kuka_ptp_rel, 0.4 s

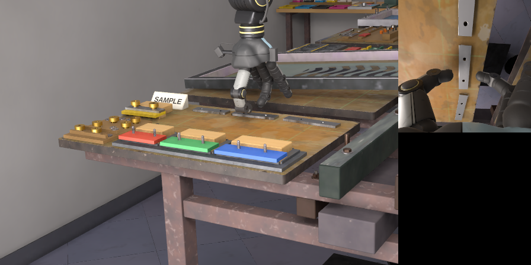R joints -11 49 10 87 -11 45 -17, 779 231 21, 0 0 -100, 74 68 0, 47, tips 0 -36 158, 30 125 157, 0 34 160, -30 124 157. Torso joints 589. Base. Camera 295 -1281 431, 21 94 -28, 97 -24 -6

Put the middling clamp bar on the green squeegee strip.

PTP_REL {A1 0.05, A2 0.41, A3 0.00, A4 -0.10, A5 -0.12, A6 -0.30, A7 -0.22}
GRIP(38.8)
SET_thumb({thumb_x 0.0, thumb_y 4.3, thumb_z -0.1})
SET_middle({middle_x 0.0, middle_y -4.7, middle_z 0.1})
